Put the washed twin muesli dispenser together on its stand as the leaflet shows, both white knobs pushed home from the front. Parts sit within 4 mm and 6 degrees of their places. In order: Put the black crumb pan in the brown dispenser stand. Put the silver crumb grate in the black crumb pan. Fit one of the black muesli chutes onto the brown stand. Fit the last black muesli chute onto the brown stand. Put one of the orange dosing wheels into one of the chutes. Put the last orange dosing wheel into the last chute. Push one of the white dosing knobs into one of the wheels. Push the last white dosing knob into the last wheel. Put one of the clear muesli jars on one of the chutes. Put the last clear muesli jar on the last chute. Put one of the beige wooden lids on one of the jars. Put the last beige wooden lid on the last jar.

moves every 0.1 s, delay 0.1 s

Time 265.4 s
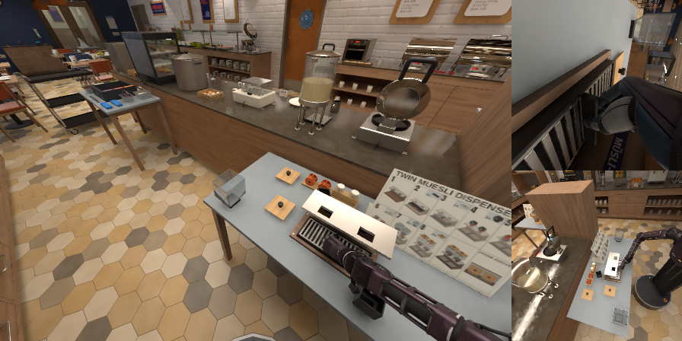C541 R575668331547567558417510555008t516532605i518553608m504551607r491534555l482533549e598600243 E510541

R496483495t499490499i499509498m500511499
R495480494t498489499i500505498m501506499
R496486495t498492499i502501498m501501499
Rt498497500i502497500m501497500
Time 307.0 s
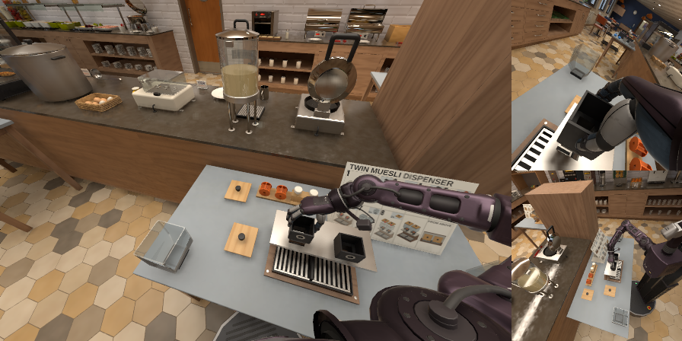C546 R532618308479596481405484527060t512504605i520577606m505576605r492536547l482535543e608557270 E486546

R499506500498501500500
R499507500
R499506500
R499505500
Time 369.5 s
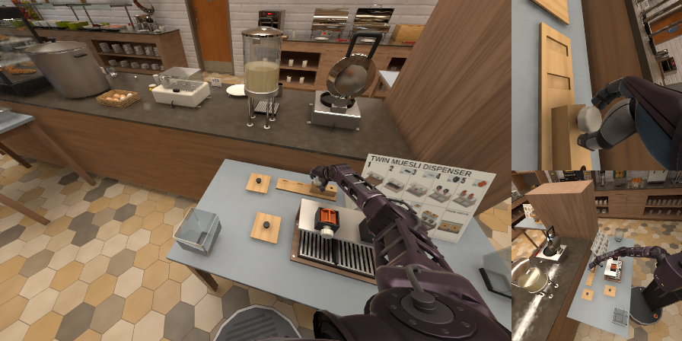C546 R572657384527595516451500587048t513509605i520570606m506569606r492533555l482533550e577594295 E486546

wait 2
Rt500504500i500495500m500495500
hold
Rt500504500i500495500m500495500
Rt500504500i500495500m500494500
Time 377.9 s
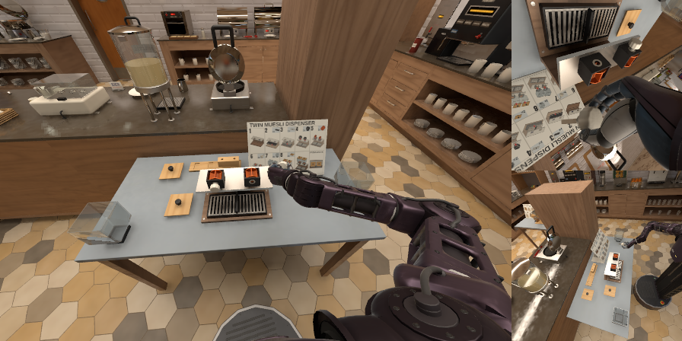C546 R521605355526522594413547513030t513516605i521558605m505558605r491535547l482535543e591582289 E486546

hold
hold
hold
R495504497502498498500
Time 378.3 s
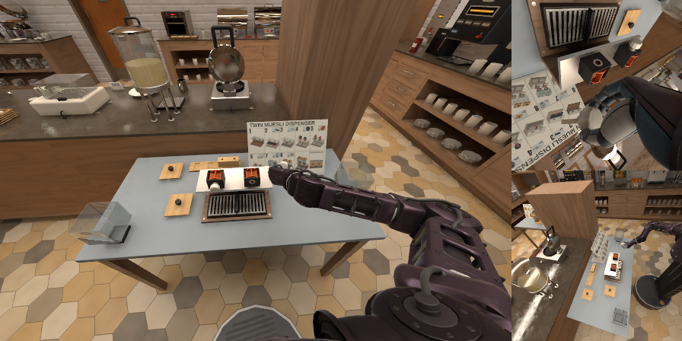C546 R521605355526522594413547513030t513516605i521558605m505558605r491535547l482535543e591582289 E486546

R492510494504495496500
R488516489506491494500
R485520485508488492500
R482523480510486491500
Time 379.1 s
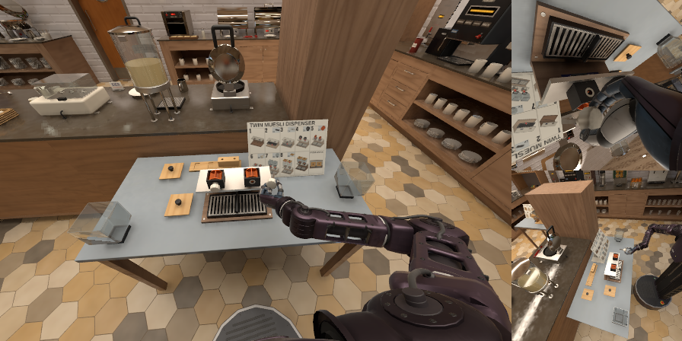C546 R509619344499497600422562501030t513516605i521558605m505558605r491535547l482535543e589592284 E486546

R481522484511487492500
R481521489510487493500
R480521492510488493500
R480519497508489493500
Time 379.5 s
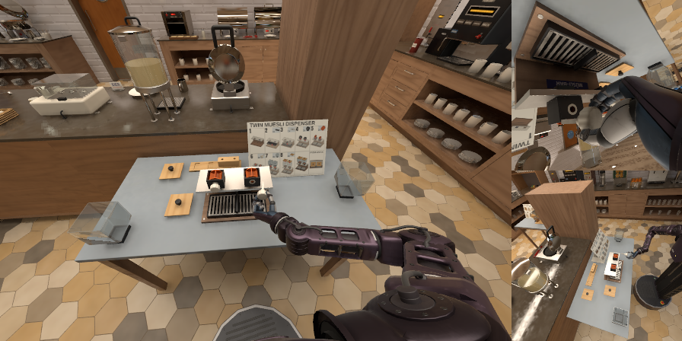C546 R501627339481484597429570497030t513516605i521558605m505558605r491535547l482535543e586598281 E486546

R482517501507492495500
R487512508504495497500
R491507511
R496502509
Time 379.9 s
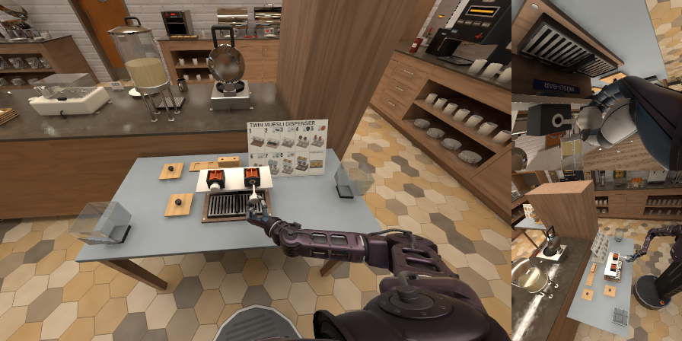C546 R496632341472479594432574497030t513516605i521558605m505558605r491535547l482535543e582602282 E486546

R498500504
hold
hold
hold
R499500502
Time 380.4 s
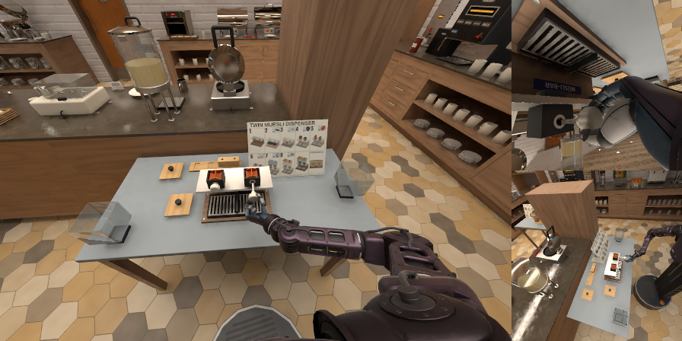C546 R495632342472479594432574496030t513516605i521558605m505558605r491535547l482535543e581602283 E486546

R499500504
R498500505
R498500504
R499500504
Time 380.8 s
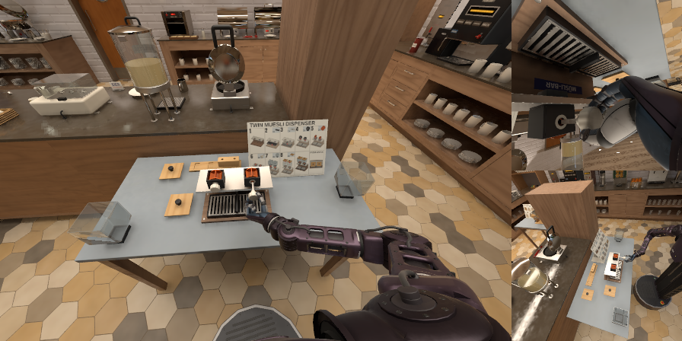C546 R495632344472479594432574496030t513516605i521558605m505558605r491535547l482535543e581602283 E486546

R499499504
R499499504
R499500504
R499500504
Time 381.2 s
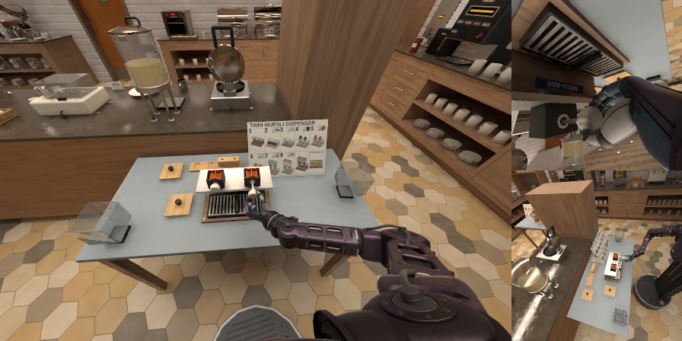C546 R495632345472479594432574496030t513516605i521558605m505558605r491535547l482535543e580602284 E486546

R499500505
hold
hold
hold
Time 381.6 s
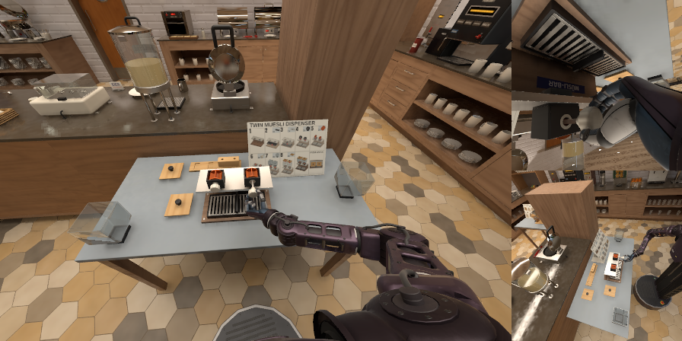C546 R495632347472479594432574496030t513516605i521558605m505558605r491535547l482535543e580601285 E486546

hold
R499499505
R498498511499500500500
R498499515
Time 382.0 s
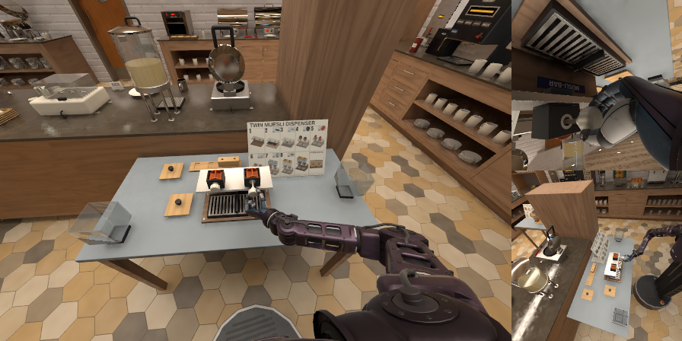C546 R495632349473480594432574496030t513516605i521558605m505558605r491535547l482535543e579601286 E486546

R498500515499500499500
R498500513
R498499510
R498499508
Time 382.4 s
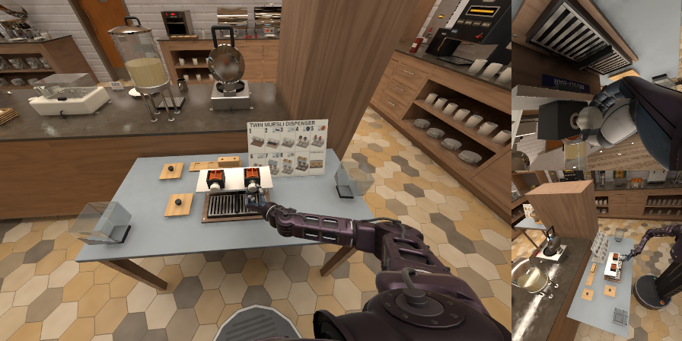C546 R494632354472481594433574495030t513516605i521558605m505558605r491535547l482535543e578600288 E486546

R499499506
hold
R500500502
hold
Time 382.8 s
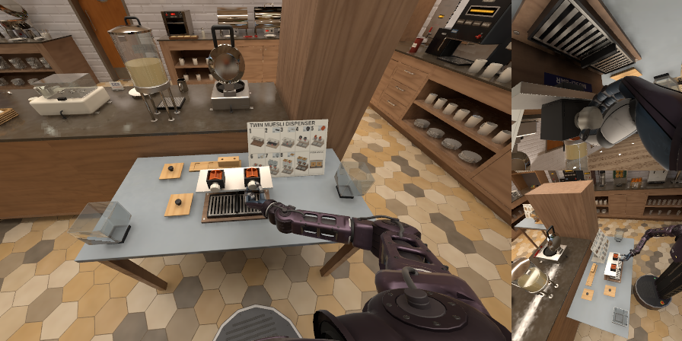C546 R494632356472481594433574495030t513516605i521558605m505558605r491535547l482535543e577600289 E486546

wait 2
Rt501508499i499496499m500496499r500501500
Rt500501500i500500501m500499500r500500499
Rt500498500i500502500m500502500r500499500
Rt500496500i500504500m500504500r500499500
Rt500492500i500510500m500511500r500500501l500500501
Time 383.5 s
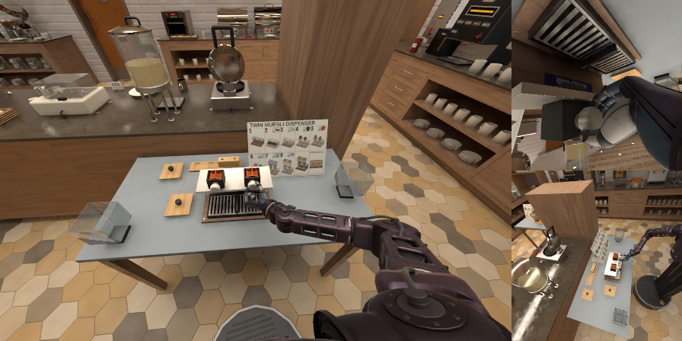C546 R494632356472481594433574495034t513514605i521560606m505560605r492534547l482535543e577600289 E486546

Rt500494500i500511500m500510500r500500505l501498502
Rt500498500i500507500m500506500r500499504l500498504
Ri499501500l500499503
R499499496r500501503l500500502
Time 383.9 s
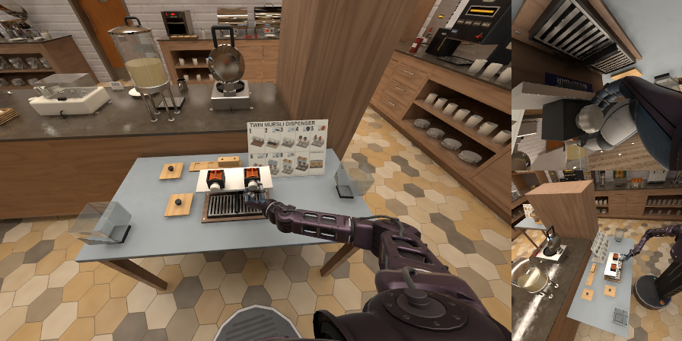C546 R494632356472481594433574495049t512508605i521571606m505570606r492534551l482533546e577600289 E486546

R499499491r500500504l500500501
R500500483r500501503l500500501
R501500475r500500502l500500501
R501500476r500500501l500500501
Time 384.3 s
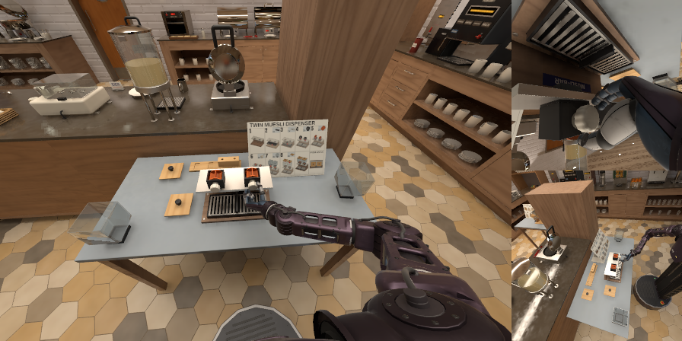C546 R495632352472481594433574495048t512509605i520569606m505569606r492534555l482533547e579600287 E486546

R501499486l501500501
Rl501500501
R499500500l500500501
Rl500500501
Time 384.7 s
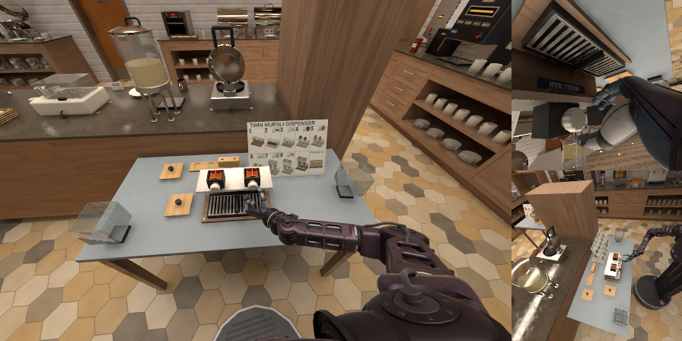C546 R495632347472481594433574495048t512509605i520569606m505569606r492534555l482533549e580601285 E486546

R499498499l500500501
R499490496
R500480494
R500469495e509481510
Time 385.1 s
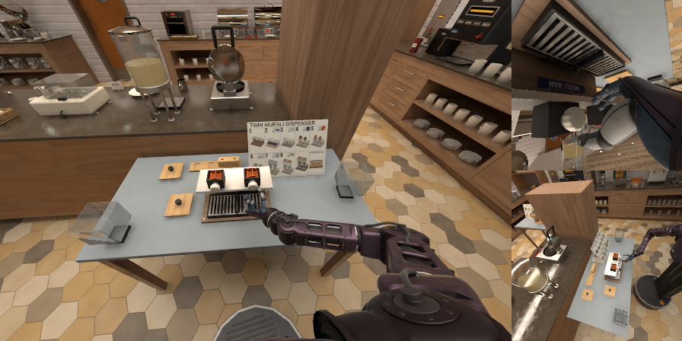C546 R495630346472481594433574495048t512509605i520569606m505569606r492534555l482533550e581599286 E486546

R499460497
R499456500
R499458502
R499462504
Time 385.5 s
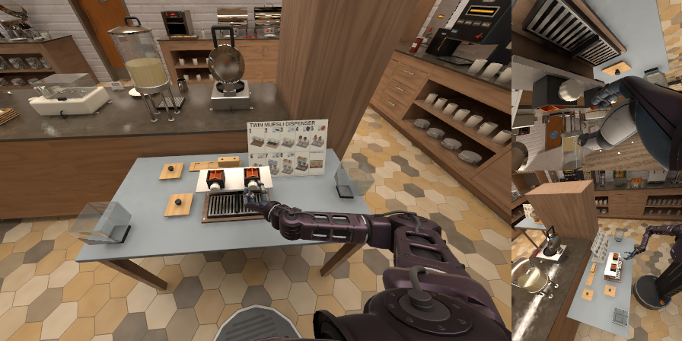C546 R495615346472481594433574495048t512509605i520569606m505569606r492534555l482533550e584590291 E486546

R499468503
R498476502
R498482501
R499490501
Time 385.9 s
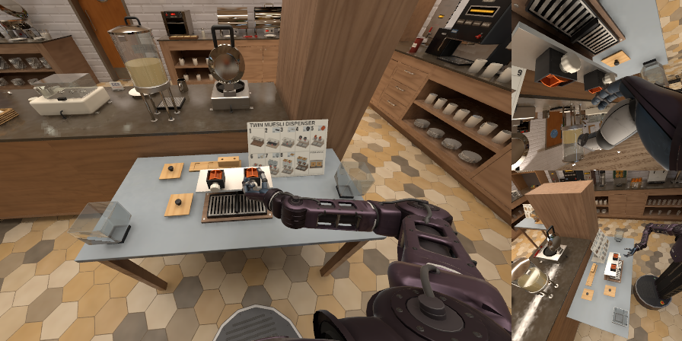C546 R495604347472481594433574495048t512509605i520569606m505569606r492534555l482533550e585585294 E486546

R499496500
hold
hold
R499500500500500501500
R501500501498501502500
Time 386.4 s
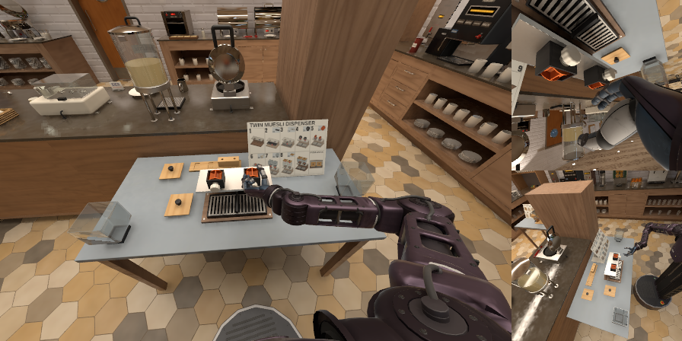C546 R495602347472481594433574495048t512509605i520569606m505569606r492534555l482533550e585585294 E486546

R504502504496503504500
R508503507493506507500
R512506511489509510500e503508492
R516507514486512514500e503511489
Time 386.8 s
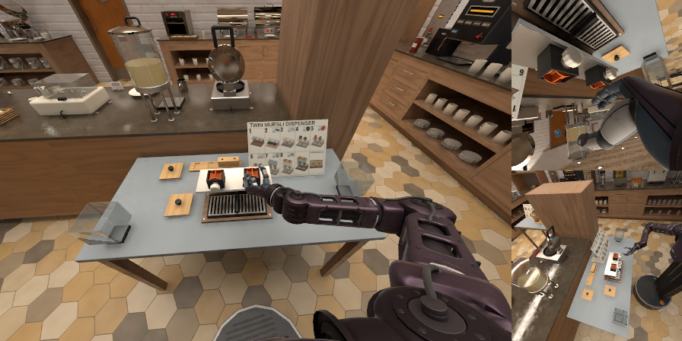C546 R497603349479485597428569494048t512509605i520569606m505569606r492534555l482533550e586586293 E486546

R521509516483515517500e504512487
R528511517481518521500e506511484
R534513518479520524500e507512481
R540514518479523526500e508513479
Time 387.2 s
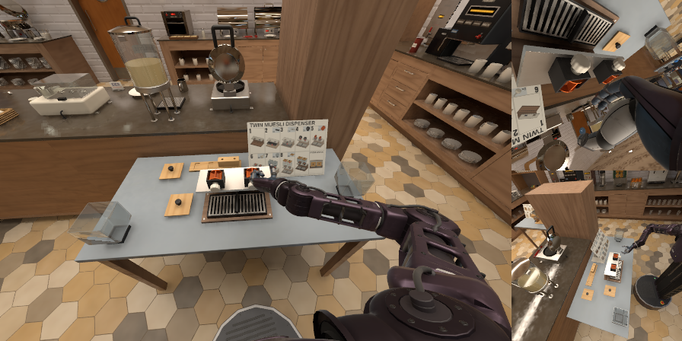C546 R507608356500506600412548497048t512509605i520569606m505569606r492534555l482533550e588590287 E486546

R546515517478525528500e508512477
R552516515478528531500e510511474
R557516512479529532500e510509472
R562515509480531534500e511508471
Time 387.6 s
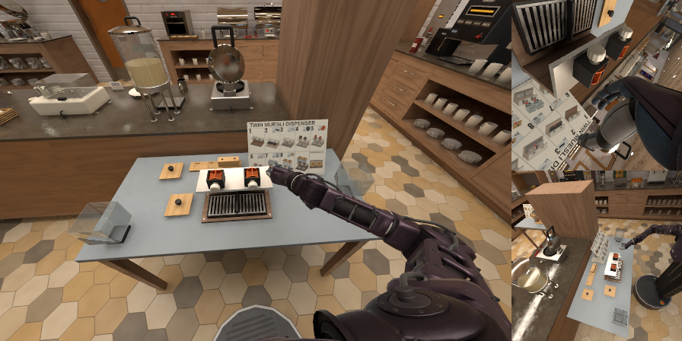C546 R527615362523540589403513520048t512509605i520569606m505569606r492534555l482533550e591594277 E486546

R566512506482532534500e512505470
R569509502484532534500e512503470
R570506498486532533500e511501469
R569503495489532532500e511499470
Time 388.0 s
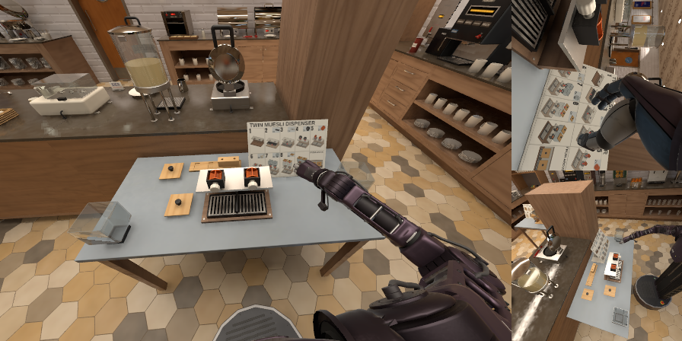C546 R553621363529572563421480558048t512509605i520569606m505569606r492534555l482533550e596595266 E486546

R567499492492531530500
R564495490495529528500
R560491489497526526500e509493476
R554489489498523523500e509491479
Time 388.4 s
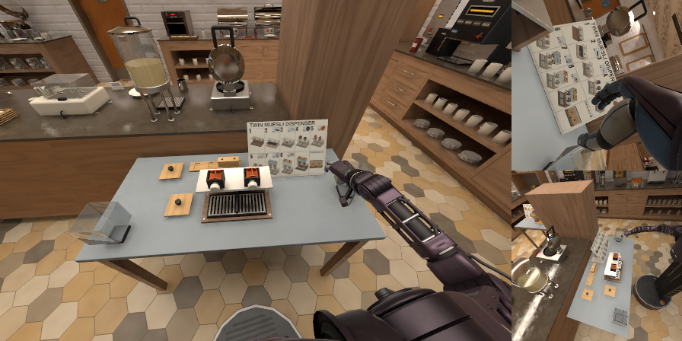C546 R578621359517587545462463585048t512509605i520569606m505569606r492534555l482533550e600594255 E486546

R547488490499520519500e508490483
R539489490500518516500e505494485
R530489492501514512500e504495489
R522491494501510509500e503496492
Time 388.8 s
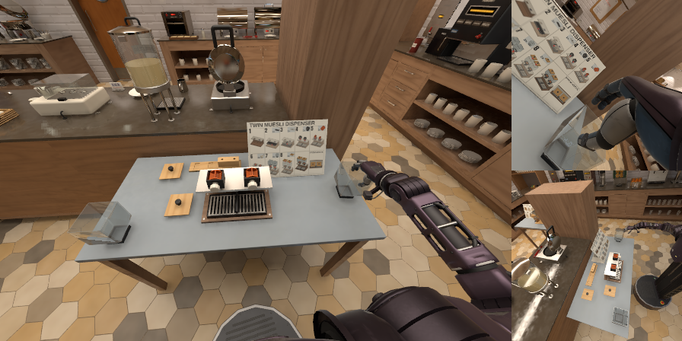C546 R595617355505591542496458591048t512509605i520569606m505569606r492534555l482533550e602591249 E486546

R513494496501506505500e502497495
R505497499
R501499500500501500500
R499499500
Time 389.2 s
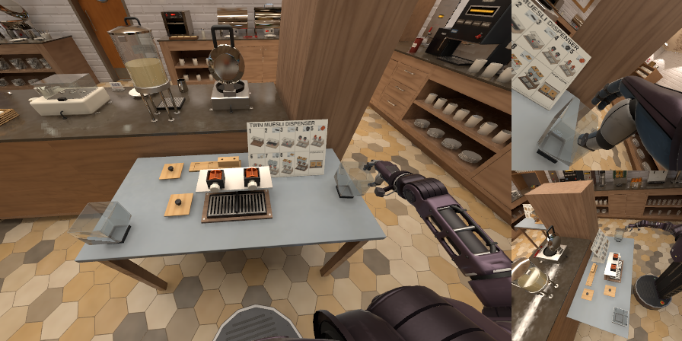C546 R600615354502591542505458590048t512509605i520569606m505569606r492534555l482533550e603590248 E486546

hold
hold
R503506508t500509500i500491500m500490500
R509513516t500512500i500489500m500488500
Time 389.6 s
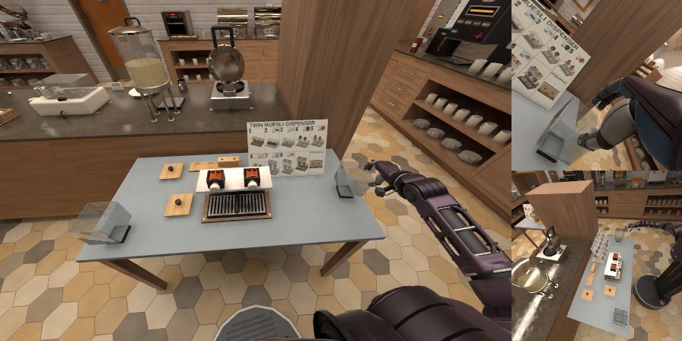C546 R601615355502591542505458590044t513510605i520567606m505567606r492534555l482533550e603590249 E486546

R515520524t500505500i500495500m500495500
R518524527t500506499i500497499m500497499r500500499
R517523525t500503500i500497500m500498500r500499500
R515521521t500504499i500495499m500496499r500500499
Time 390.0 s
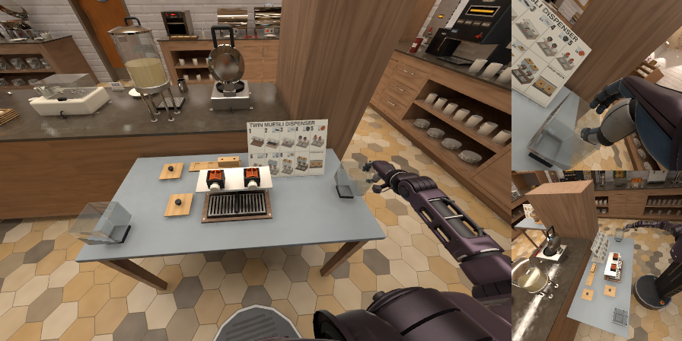C546 R607624364502591542505458591027t513520604i520560605m505559605r492534555l482533550e603586258 E486546

R510517514t501508498i500493499m500494499r500500498l500500498
R506514507t500502500i500498500m500499500r500501500l501500500
R501508502t500506499i500498499m500498499r500500499l500500499
Rt500497501i500503500m500502500r500500502l500500501
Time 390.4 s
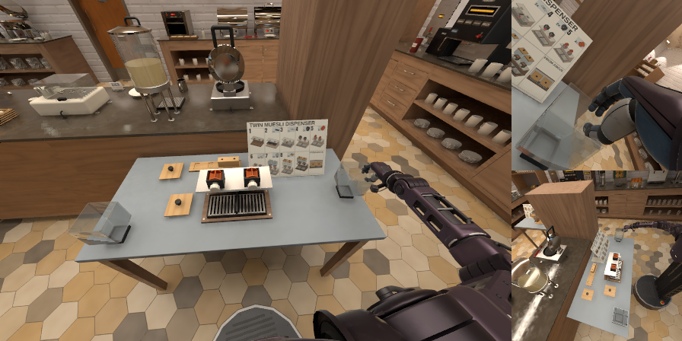C546 R611630368502591542505458590018t513524604i520555605m505556605r492534554l482533549e602585264 E486546

Rt500497501m500502501l500500501
Rm500502501
R499499500i500501501
hold
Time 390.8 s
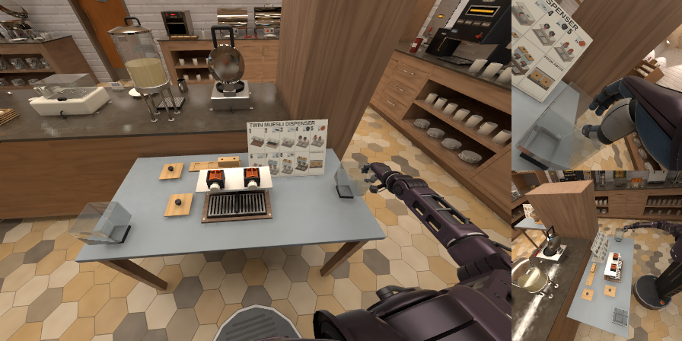C546 R611630368502591542505458590023t513522605i520557605m505557605r492534556l482533550e602586264 E486546

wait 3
R498499499
R497499499
hold
hold
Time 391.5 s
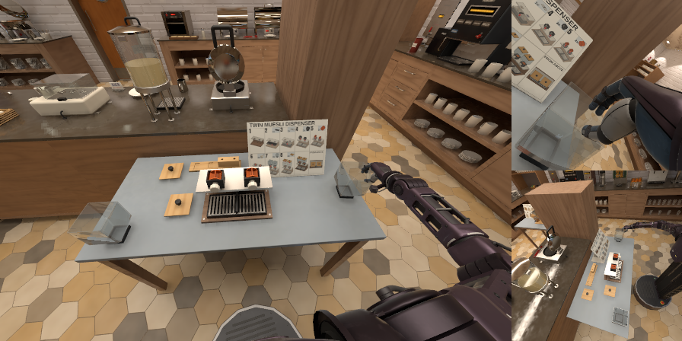C546 R611630368503591542505458590023t513521605i520557606m505557605r492534556l482533550e602586264 E486546

hold
R498509499
R497518499
R497523499
R498522499
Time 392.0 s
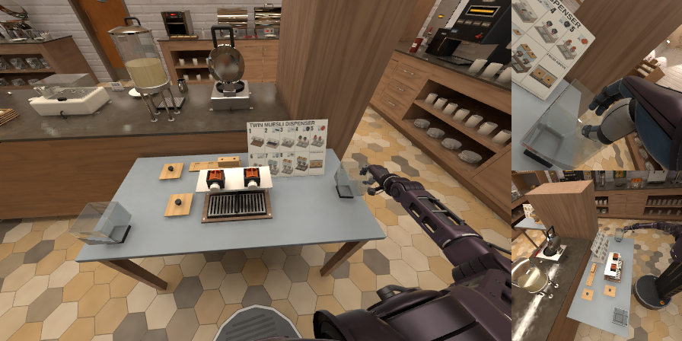C546 R610635368502591542505458590023t513521605i520557606m505557605r492534556l482533550e600588265 E486546

R499518499
R499513499
R498506499
hold
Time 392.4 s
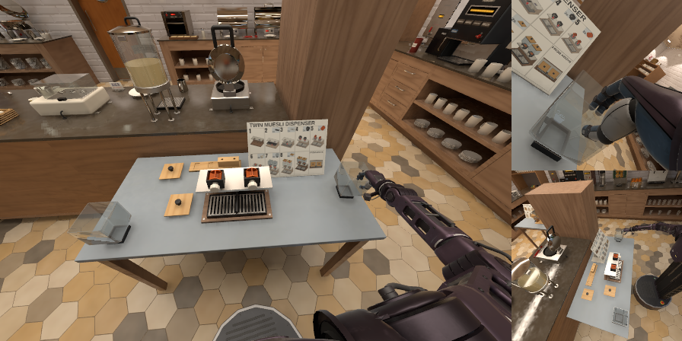C546 R610641368502591542505458590023t513521605i520557606m505557605r492534556l482533550e599589266 E486546

R498499499
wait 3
Rt500506500i500494500m500495500
hold
Rt500506500i500494500m500495500
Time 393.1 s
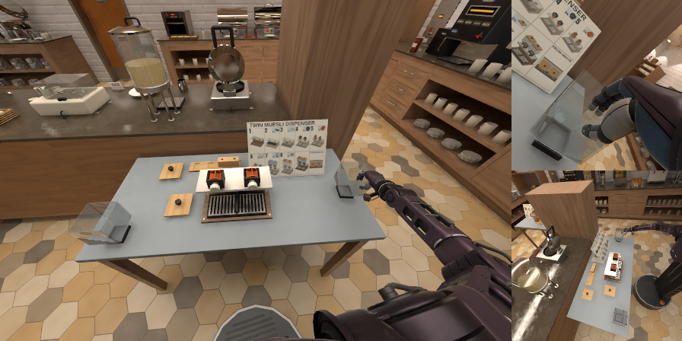C546 R610641368502591542505458590016t513525605i520553606m505554605r492534556l482533550e599589266 E486546

Rt500505500i500494500m500495500
Rt500505500i500494500m500495500
Rt500505500i500493500m500495500
Rt500505500i500493500m500495500
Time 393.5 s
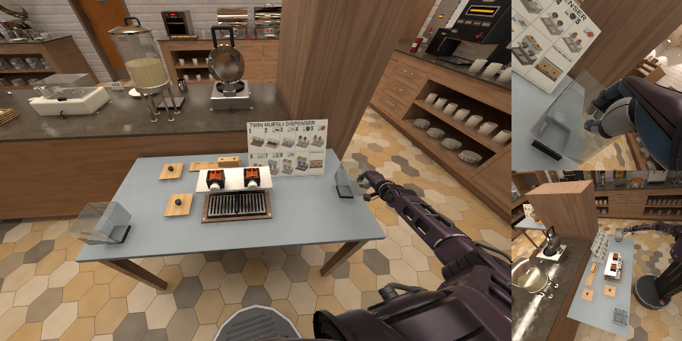C546 R610641368502591542505458590004t513531605i520547606m505548605r492534556l482533550e599589266 E486546

Rt500504500i500497500m500495500
Rt500503499i499497499
Rt502521491i497488495m499493495r500500499l500500499
Rt505536480i494480491m499487491r500500497l500500498
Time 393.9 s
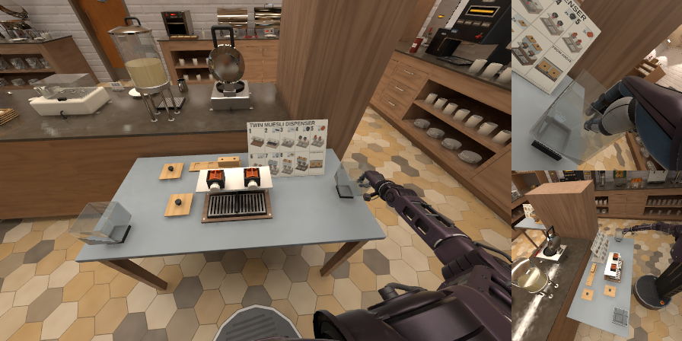C546 R610641368503591542505458591002t512530606i520545606m505543605r492534556l482533550e599589266 E486546

Rt508546468i493476487m498483487
R498496500i494482490m499481487l501500498
R498491499m499479485r500500498l501501498
R498484499m498478485r500500498
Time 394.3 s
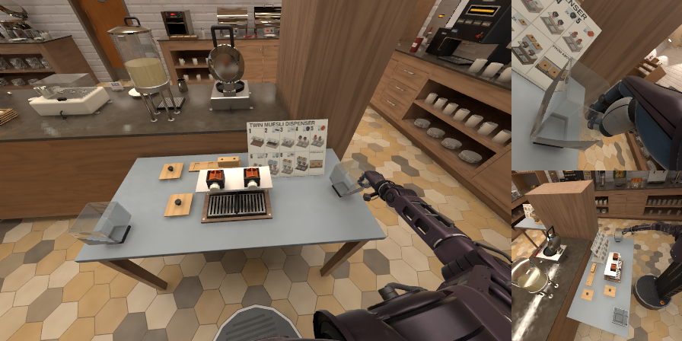C546 R610641368502591542505458591000t509534604i520540605m505545605r492534553l483533547e599589266 E486546

R498477499t512542470i494482490r500500498l500500498
R497474499
R498474499r500500498l500500498
R498481499
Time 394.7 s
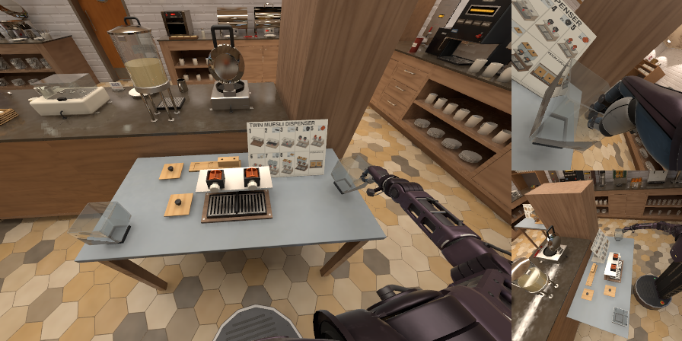C546 R610632368503591542505458591000t510534604i520540605m505545605r492534550l482533545e601587264 E486546

hold
Rt512542470m498477484r500501498l500501498
hold
hold
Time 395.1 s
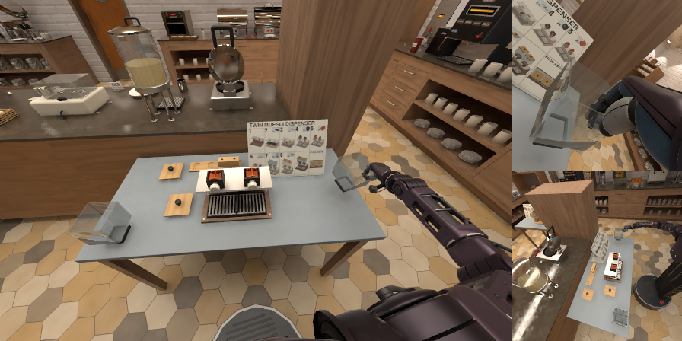C546 R610630368503591542505458591000t510534604i520540605m505545605r492534548l482534543e602586264 E486546

R491491499501499500500
R483482499501497500500t513542470r499501499
R471474499500493500500
R463470500500490500500
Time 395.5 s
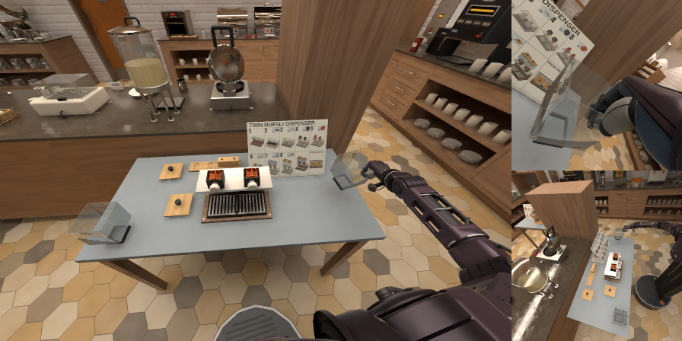C546 R605625368501591542502458591000t510534604i520541605m505545605r491535547l482535543e603585262 E486546

R455469500500487501500
R451468500500486501500
R450469499499485500500
R449468499499484500500
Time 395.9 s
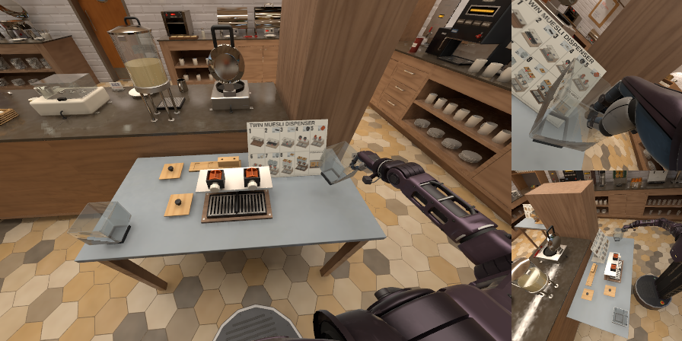C546 R587613368494591541486459590000t511534604i520541605m505545605r491535547l482535543e605578264 E486546

R448469499499484501500
R448470500499485501500
R448471500499485501500
R448471500499485500500
